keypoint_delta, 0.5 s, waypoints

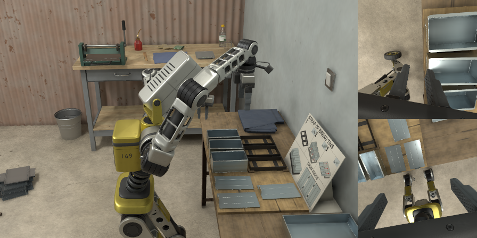R 244 576 1324, 0 100 0, 4 0 -100, 110. L 115 876 1807, 0 100 0, 97 0 -25, 28. Base. Camera 1095, -1 44 90, 100 2 0

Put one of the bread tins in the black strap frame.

L533613546500501514497501485 B500500500
